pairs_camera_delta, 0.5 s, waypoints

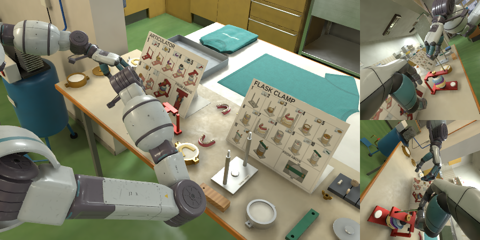R -139 -87 1389, 48 47 74, -39 -64 66, 1, tips 24 41 133, 27 70 135, 9 56 78. L -260 -174 1523, 42 77 48, -86 17 48, 44, tips 21 -26 153, 29 -91 155, 5 -90 154. Base. Camera 1051, 0 -77 -64

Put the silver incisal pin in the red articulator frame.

R: position x=+0 y=+9 z=+8 rotation rx=-0.1 ry=+0.1 rz=-0.1 grip=-1 thumb thumb_x=+1 thumb_y=+6 thumb_z=-3 index index_x=+1 index_y=-6 index_z=-3 middle middle_x=+0 middle_y=+0 middle_z=+0 | L: position x=+0 y=+0 z=+0 thumb thumb_x=+0 thumb_y=+1 thumb_z=+0 middle middle_x=+0 middle_y=+0 middle_z=+0 | base forward=+0 left=+0 turn_left=+0.0
